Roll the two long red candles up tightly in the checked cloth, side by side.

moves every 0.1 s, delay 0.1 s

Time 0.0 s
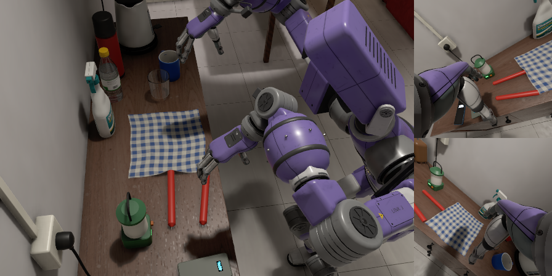C550 R496672476500600500405500470096t515488623i521606624m504606625r487607622e566663527 L511690388500600500595500530096t515512623i521394624m504394625r487393622e561653325

hold
B500499500
B501495500
B501491500
B502486500
B503482500
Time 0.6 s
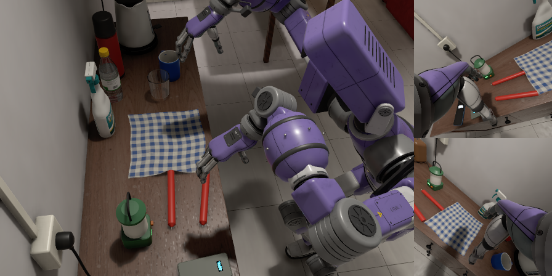C550 R495672478500600500405500470096t515488623i521606624m504606625r487607622e565663530 L510690391500600500595500530096t515512623i521394624m504394625r487393622e560653328

B504477500
B504473500
B504470500
B504468500
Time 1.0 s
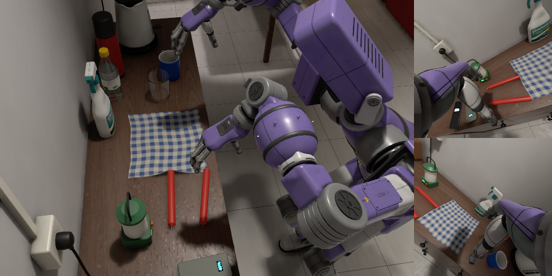C550 R490672487500600500405500470096t515488623i521606624m504606625r487607622e560663540 L505690400500600500595500530096t515512623i521394624m504394625r487393622e555653338

B505466500
B505464500
B506462500
B506461500
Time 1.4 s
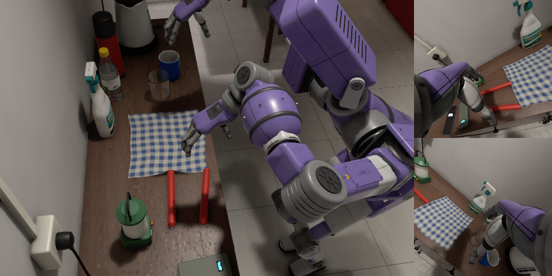C550 R485672499500600500405500470096t515488623i521606624m504606625r487607622e555663550 L500690411500600500595500530096t515512623i521394624m504394625r487393622e550653348

B506461500
B505462500
B505464500
B505466500
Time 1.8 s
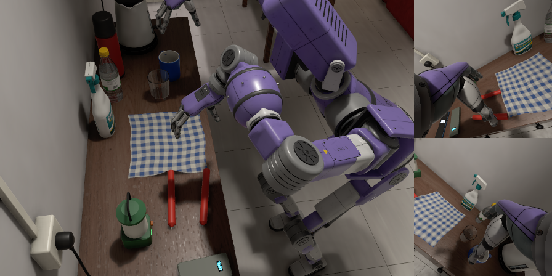C550 R477672516500600500405500470096t515488623i521606624m504606625r487607622e546663568 L492690429500600500595500530096t515512623i521394624m504394625r487393622e541653367

B505468500
B504470500
B504473500
B503477500
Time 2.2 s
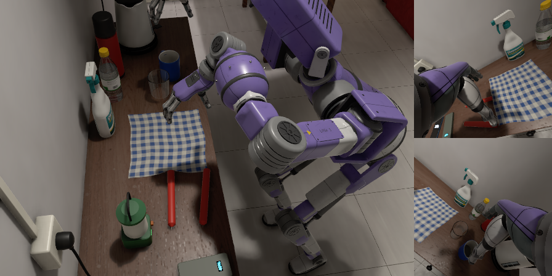C550 R471672528500600500405500470096t515488623i521606624m504606625r487607622e540663580 L486690441500600500595500530096t515512623i521394624m504394625r487393622e535653379

B503481500
B502486500
B502490500
B501495500
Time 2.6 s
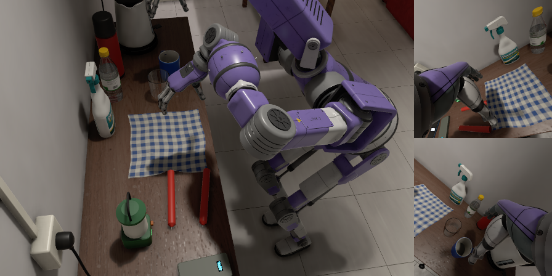C550 R467672535500600500405500470096t515488623i521606624m504606625r487607622e537663586 L482690448500600500595500530096t515512623i521394624m504394625r487393622e532653385

hold
hold
hold
Li499500500m500507500r500502500
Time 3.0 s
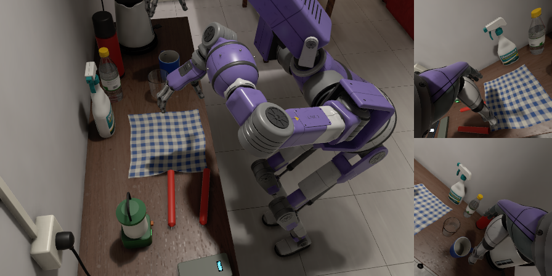C550 R467672535500600500405500470096t515488623i521606624m504606625r487607622e537663586 L482690448500600500595500530096t515512623i521394624m504394625r487393622e532653385

Li497500500m500533494r500520501
Li495500500m501555473r501552487
Lm502550457r502562457
Li497500500m502526461r502540448
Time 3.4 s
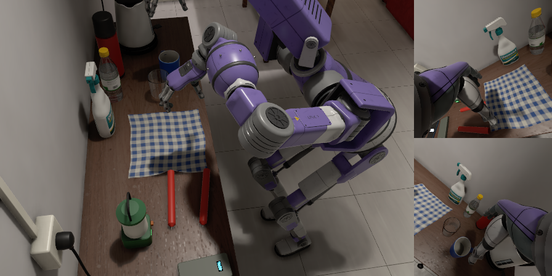C550 R467672536500600500405500470096t515488623i521606624m504606625r487607622e537663586 L482690448500600500595500530085t515512623i518395624m504430617r488420621e532653385

Lm501508479r502513462
Lr501501487
Lm500501495r500500495
Lm500500496
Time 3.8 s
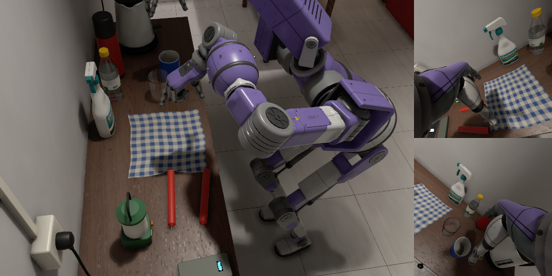C550 R467672536500600500405500470096t515488623i521606624m504606625r487607622e537663586 L482690448500600500595500530071t515512623i515395624m506457578r490460569e532653385

Ri499500500m500493500r500499500
Ri497500500m500467494r500480501 Lr500500499
Ri495500500m501445473r501448487
Ri495500500m502450457r502438457
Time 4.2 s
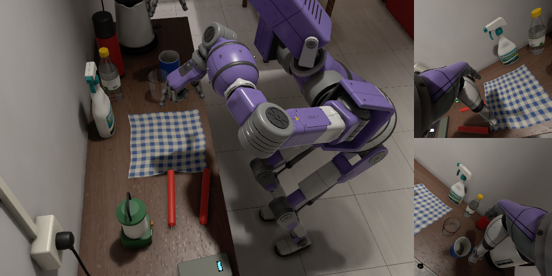C550 R467672536500600500405500470091t515488623i519606624m504583622r487593623e537663586 L482690448500600500595500530071t515512623i515395624m506457574r490460566e532653385

Rm502474461r502460447
hold
Rm500498493r501498487
Rm500499495r501500495
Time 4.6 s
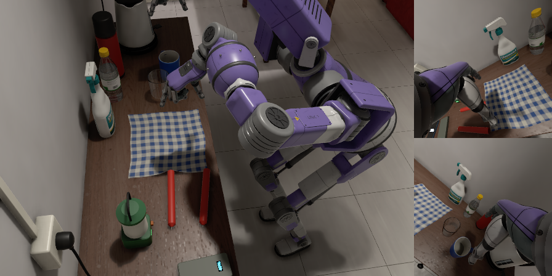C550 R467672536500600500405500470072t515488623i515605624m506544579r490540570e537663586 L482690448500600500595500530071t515512623i515395624m506457574r490460566e532653385

Rr500500497 L500501499t500497501i500507502
L498508491500501500500t500492501i500513501
L497516481500502500500t500489501i500515501
L495525471500504500500t500488501i500511500
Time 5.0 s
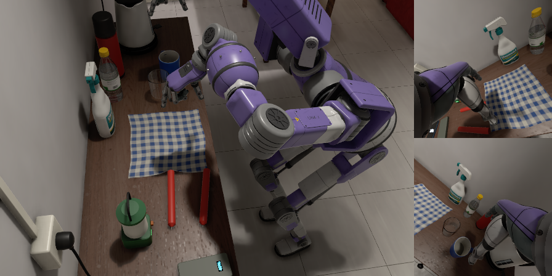C550 R467672536500600500405500470072t515488623i515605624m506543574r490540566e537663586 L482693446500600500596500529060t515506624i515406626m506457574r490460566e533655381

L493530465500505500500t500488500i500511500
L493533462500505500500t500489500i500512500
L493534461500505500500t500489500i500504500e521523469
L493534460500505500500t500490500i500504500
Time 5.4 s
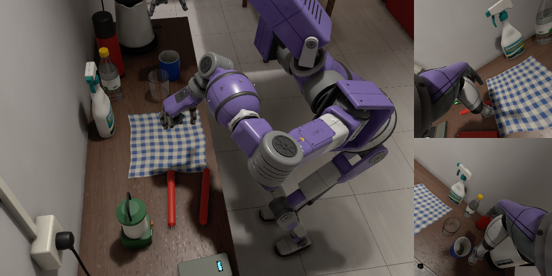C550 R467672536500600500405500470072t515488623i515605624m506543574r490540566e537663586 L479705431500600500597500523038t515492625i515420625m506457574r490460566e541666368

L493534461500505500500t500491500i501511499m500500499r500500499
L493534461500505500500t500501500i500502500m501500500r500499500
L493533461500505500500t500499500i500499500m500500501r500499500
L493533462500505500500i499496500m500500501r500500501
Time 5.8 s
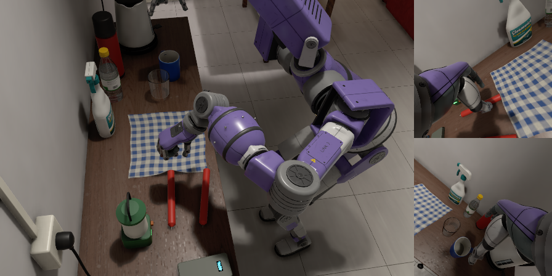C550 R467672536500600500405500470072t515488623i515605624m506543574r490540566e537663586 L476720414500600500599500515029t515485625i516425625m507457574r490460566e551676358

L494532463500505501500e521516486
L495527468500504501500e517511490
L496520477500503500500
L497512485
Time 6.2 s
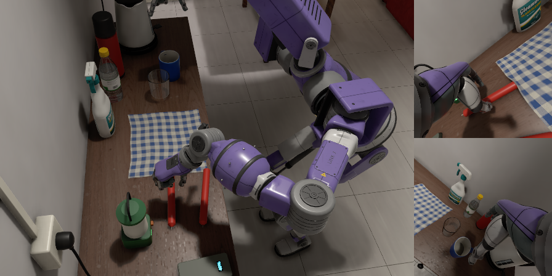C550 R467672536500600500405500470072t515488623i515605624m506543574r490540566e537663586 L474732400500600500600500508029t515484625i515423625m506457575r490460567e558681354

L499508492
L499502497
hold
hold
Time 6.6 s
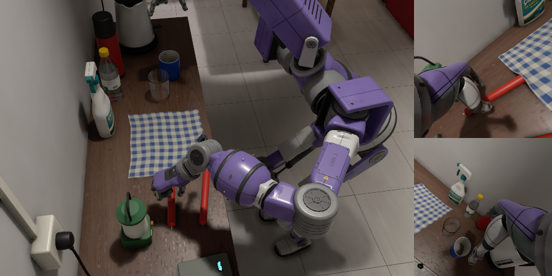C550 R467672536500600500405500470072t515488623i515605624m506543574r490540566e537663586 L473735396500600500600500508029t515484625i515423625m506457575r490460567e559682353

hold
hold
hold
L500500501
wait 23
L502508502
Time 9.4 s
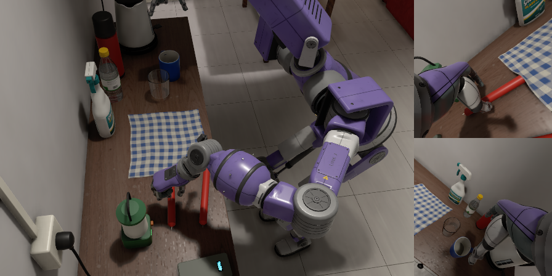C550 R467672536500600500405500470072t515488623i515605624m506543574r490540566e537663586 L473735397500600500600500508029t515484625i515423625m506457575r490460567e559682353

L503515504
L503516503
L501512501
L500510501
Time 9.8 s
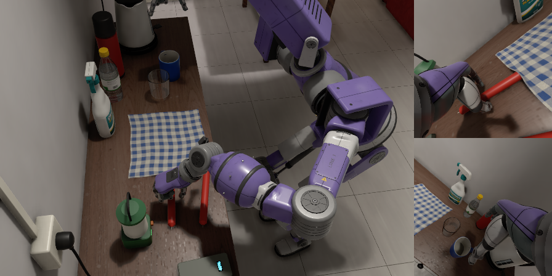C550 R467672536500600500405500470072t515488623i515605624m506543574r490540566e537663586 L474740398500600500600500508029t515484625i515423625m506457575r490460567e558685353

L500507500
L500504500
hold
hold
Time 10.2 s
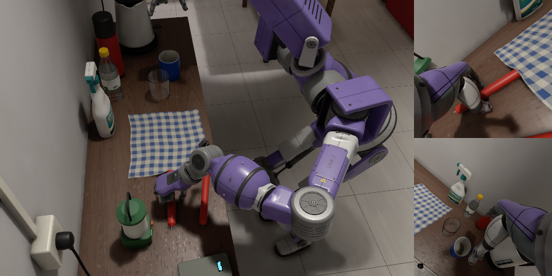C550 R467672536500600500405500470072t515488623i515605624m506543574r490540566e537663586 L474742398500600500600500508029t515484625i515423625m506457575r490460567e558686353

L500500500t499496500i500502501
L500497500t499491500i500508501
L500497500t500487500i500512500
Lt501488500i501514500
Lt500490500i500508500
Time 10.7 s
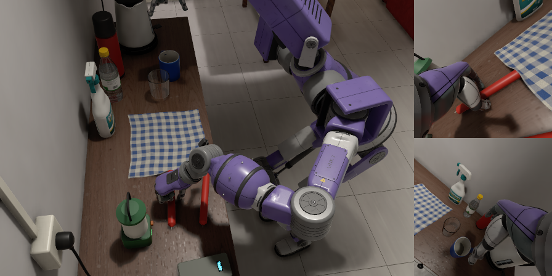C550 R467672536500600500405500470072t515488623i515605624m506543574r490540566e537663586 L474741398500600500600500508014t515473625i515432626m506457575r490460567e558686353

Lt500496500i501506500
Lt500497498i501507498m500500499r500500499
Lt501490496i502514495m500500497r500500497
Lt502483494i503519493
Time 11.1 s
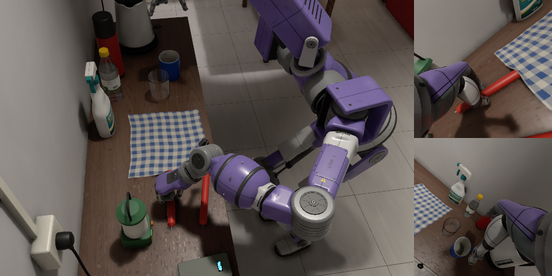C550 R467672536500600500405500470072t515488623i515605624m506543574r490540566e537663586 L474741398500600500600500508008t515470625i515437626m506457575r490460566e558686353

Lt502480493i503518493m500500497r500500497
Lt502479493m500500497r500500497
Li503518493m500500497r500500497
Lm500500497r500500497
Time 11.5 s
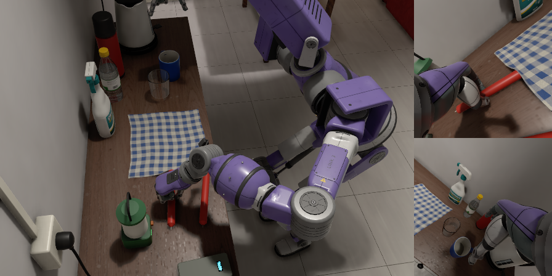C550 R467672536500600500405500470072t515488623i515605624m506543574r490540566e537663586 L474741398500600500600500508007t515470624i516439625m506456570r490460562e558686353

hold
Lm500500497r500499497
hold
Lm500500497r500499498
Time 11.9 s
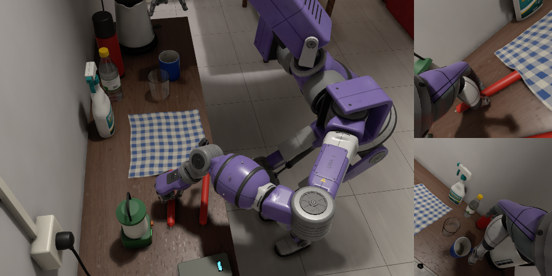C550 R467672536500600500405500470072t515488623i515605624m506543574r490540566e537663586 L474741398500600500600500508007t515470624i516439625m507456566r490459558e558686353

hold
Lm500499497r500499498
hold
hold
hold
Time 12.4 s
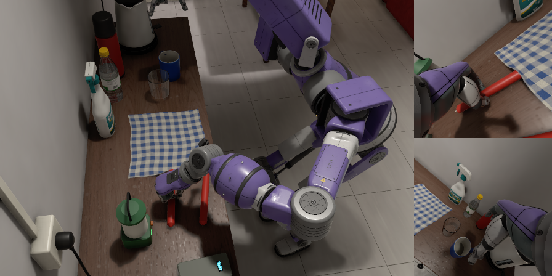C550 R467672536500600500405500470072t515488623i515605624m506543574r490540566e537663586 L474741398500600500600500508008t515470624i516439625m507455563r490458556e558686353

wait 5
Lt503480493r500499500
hold
hold
hold
hold
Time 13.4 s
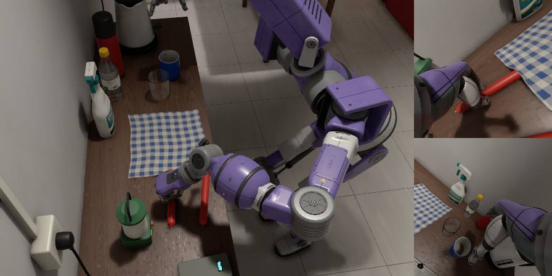C550 R467672536500600500405500470072t515488623i515605624m506543574r490540566e537663586 L474741398500600500600500508007t516469624i516438625m507455563r490457556e558686353

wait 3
L501497490
L501492483
L500479491e507488496
L499469507e496482502
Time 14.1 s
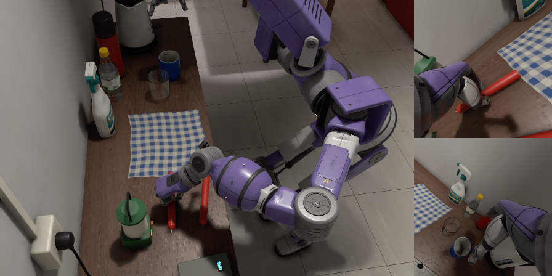C550 R467672536500600500405500470072t515488623i515605624m506543574r490540566e537663586 L474740394500600500600500508007t516469624i516438625m507455563r490457556e561685352

L497475529
L495489545500499500500
L494499552
L494500554500499500500e463497526
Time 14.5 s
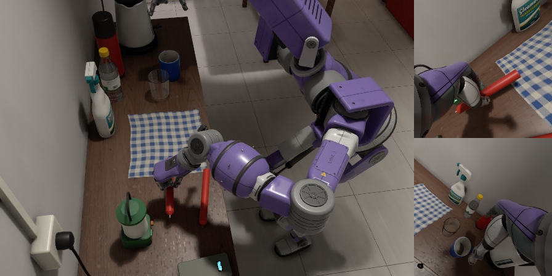C550 R467672536500600500405500470072t515488623i515605624m506543574r490540566e537663586 L473731407500600500600500509007t516469624i516438625m507455563r490457556e551680358

L494500554500499500500e463497529
L493500554500499500500e463498533
L494502554500499500500e465500535
L494500553e468499537
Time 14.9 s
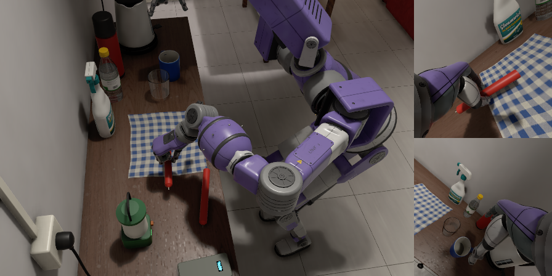C550 R467672536500600500405500470072t515488623i515605624m506543574r490540566e537663586 L470731427500600500600500510007t516469624i516438625m507455563r490457556e539680367

L494501553500499500500e470500540
L494503551500498500500e473501541
L496514538e481507532
L498523521e490513518
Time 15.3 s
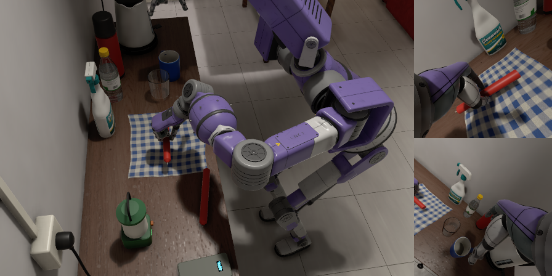C550 R467672536500600500405500470072t515488623i515605624m506543574r490540566e537663586 L467732452500600500599500512007t516469624i516438625m507455563r490457556e524680387

L499522508e496513507
L500515502e499509502
L501508500e501504498
hold
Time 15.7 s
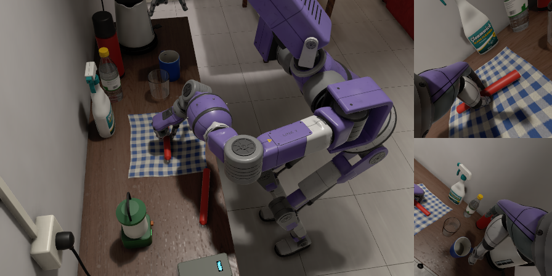C550 R467672536500600500405500470072t515488623i515605624m506543574r490540566e537663586 L467740455500600500599500512007t516469624i516438625m507455563r490457556e523684389

hold
hold
L499499500t502488497i502513496
L499497500t500497499i500503499
L500496500t500501500i500499500
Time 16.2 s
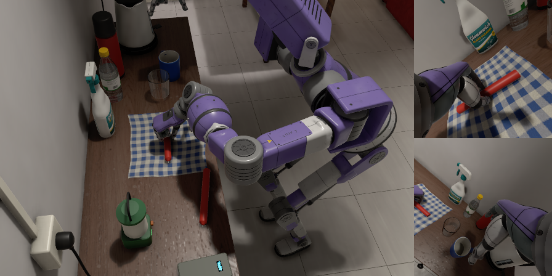C550 R467672536500600500405500470072t515488623i515605624m506543574r490540566e537663586 L467741455500600500599500512008t516469624i516438625m507455563r490457556e523684389

L501494500t500501500i500499500
L501485499t500502500i500499500
L502477495t500502500i500498500
L511479481500502500500t500506500i500493500m500500502r500501502
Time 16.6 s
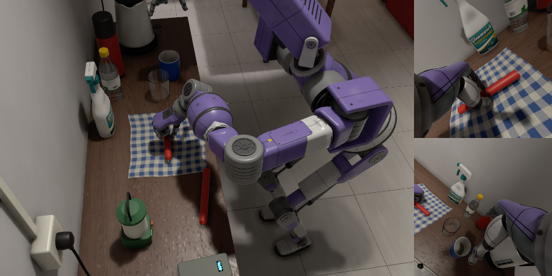C550 R467672536500600500405500470072t515488623i515605624m506543574r490540566e537663586 L467737455500600500599500512011t516472624i516436626m507455563r490457556e523683389

L520488465500504500500t500512500i500488500m500503504r500501505e522490464
L525494455500504500500t499514500i499485500m500502508r500501505
L526499454500504500500m500501507r500501505
L526502455500504499500m500499506r500501505
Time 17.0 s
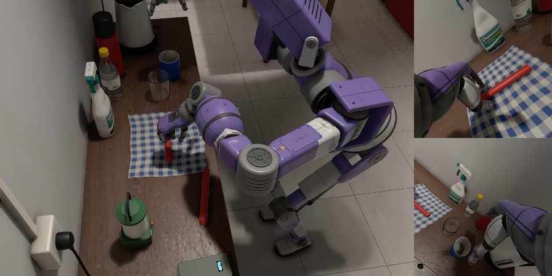C550 R467672535500600500405500470072t515488623i515605624m506543574r490540566e537663586 L475731440499600500600501507030t515485624i515422626m507458569r490458561e535679371

L527502453500504499500r500501504e545501458
L527501453500504499500m500499502r500501503e549498461
L527501454500505499500
L526501454500504499500
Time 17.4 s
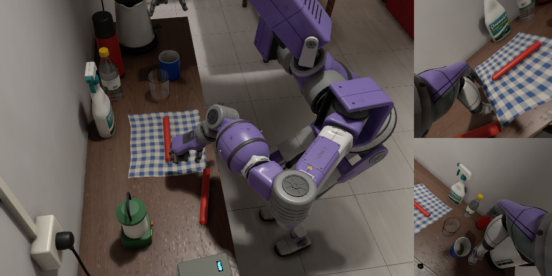C550 R467672536500600500405500470072t515488623i515605624m506543574r490540566e537663586 L487731420500600500600500501035t515488624i515419626m507456574r490460565e556680355

L525501455500504500500
L522502460500504500500
L518503469500503500500
L511505481
